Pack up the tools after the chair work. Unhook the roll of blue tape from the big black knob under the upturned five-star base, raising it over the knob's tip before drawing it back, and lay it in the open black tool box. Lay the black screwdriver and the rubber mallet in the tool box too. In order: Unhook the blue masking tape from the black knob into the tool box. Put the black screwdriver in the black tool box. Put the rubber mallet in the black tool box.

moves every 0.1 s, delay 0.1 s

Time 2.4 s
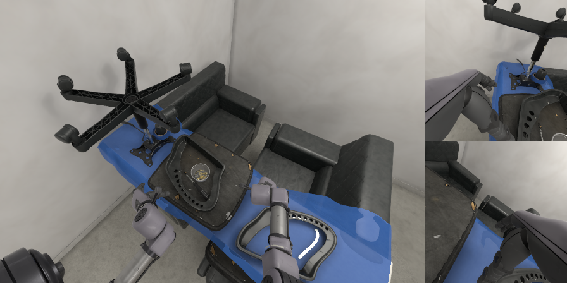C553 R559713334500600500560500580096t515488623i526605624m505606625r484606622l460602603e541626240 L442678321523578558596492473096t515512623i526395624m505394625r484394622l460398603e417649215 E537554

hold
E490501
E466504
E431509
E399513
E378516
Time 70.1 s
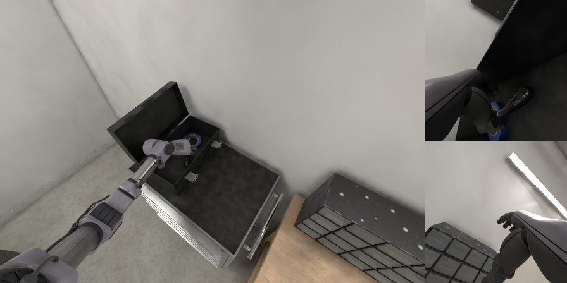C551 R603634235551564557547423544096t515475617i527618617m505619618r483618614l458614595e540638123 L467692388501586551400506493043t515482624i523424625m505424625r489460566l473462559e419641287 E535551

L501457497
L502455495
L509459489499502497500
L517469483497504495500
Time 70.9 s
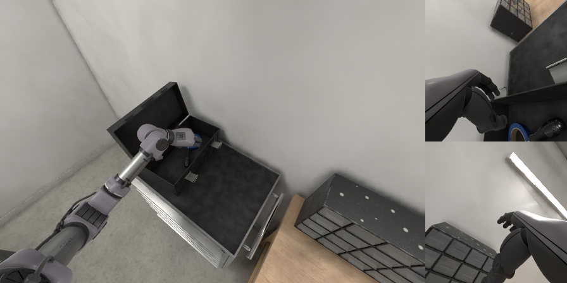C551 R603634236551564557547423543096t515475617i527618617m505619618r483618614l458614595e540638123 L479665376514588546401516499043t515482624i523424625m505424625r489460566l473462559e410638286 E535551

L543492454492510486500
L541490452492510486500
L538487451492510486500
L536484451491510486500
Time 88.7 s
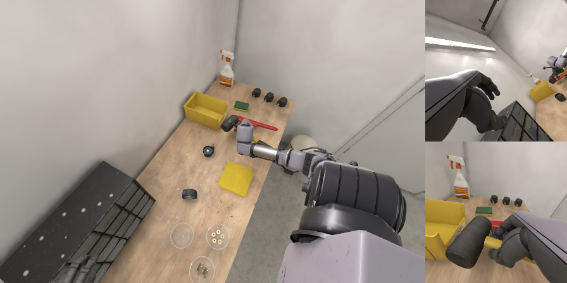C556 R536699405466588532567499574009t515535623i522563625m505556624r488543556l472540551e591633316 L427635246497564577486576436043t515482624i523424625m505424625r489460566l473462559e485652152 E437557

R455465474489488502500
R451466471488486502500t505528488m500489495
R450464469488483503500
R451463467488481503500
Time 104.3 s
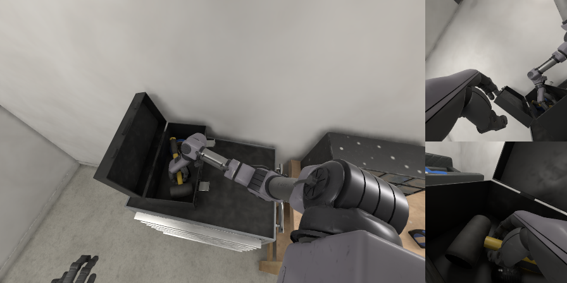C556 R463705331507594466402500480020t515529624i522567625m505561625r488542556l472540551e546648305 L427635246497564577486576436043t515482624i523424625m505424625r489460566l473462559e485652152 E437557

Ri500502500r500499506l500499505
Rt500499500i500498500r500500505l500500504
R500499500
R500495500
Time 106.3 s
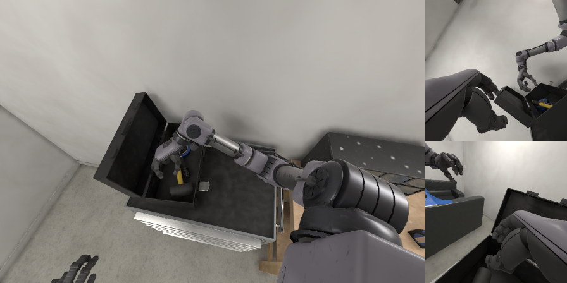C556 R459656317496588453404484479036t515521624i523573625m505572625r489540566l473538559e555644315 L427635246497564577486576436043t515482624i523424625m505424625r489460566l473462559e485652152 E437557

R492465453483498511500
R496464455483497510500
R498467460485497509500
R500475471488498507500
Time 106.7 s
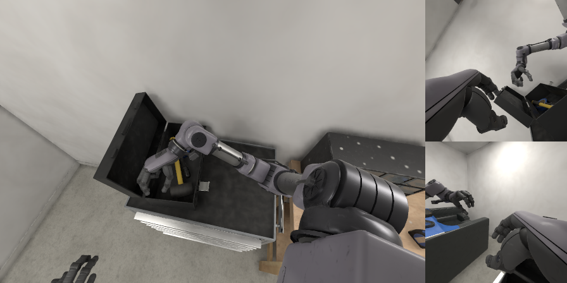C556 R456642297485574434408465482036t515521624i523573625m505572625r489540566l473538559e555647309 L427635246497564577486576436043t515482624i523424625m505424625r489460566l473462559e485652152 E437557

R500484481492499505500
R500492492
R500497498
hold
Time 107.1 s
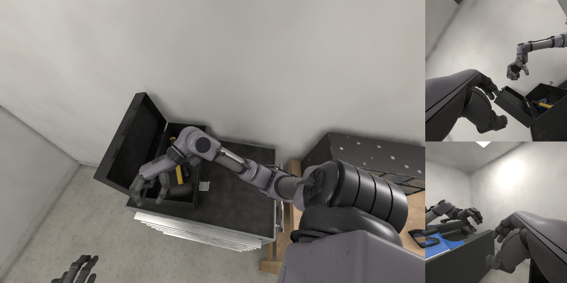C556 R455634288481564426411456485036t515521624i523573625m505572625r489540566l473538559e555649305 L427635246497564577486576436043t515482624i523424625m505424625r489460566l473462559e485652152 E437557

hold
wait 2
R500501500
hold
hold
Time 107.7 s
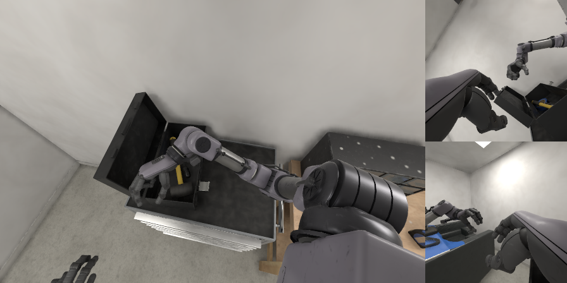C556 R455634288481564426411456485036t515521624i523573625m505572625r489540566l473538559e556649305 L427635246497564577486576436043t515482624i523424625m505424625r489460566l473462559e485652152 E437557

hold
hold
hold
hold
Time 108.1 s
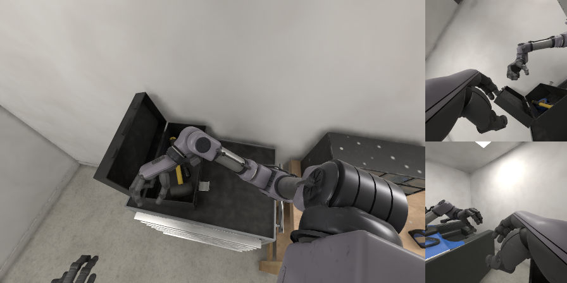C556 R455634288481564426411456485036t515521624i523573625m505572625r489540566l473538559e556649305 L427635246497564577486576436043t515482624i523424625m505424625r489460566l473462559e485652152 E437557

hold
hold
hold
hold
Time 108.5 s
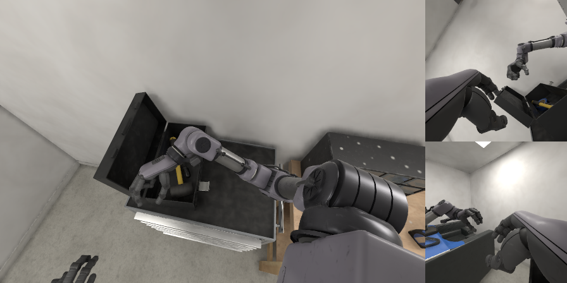C556 R455634288481564426411456485036t515521624i523573625m505572625r489540566l473538559e556649305 L427635246497564577486576436043t515482624i523424625m505424625r489460566l473462559e485652152 E437557

done
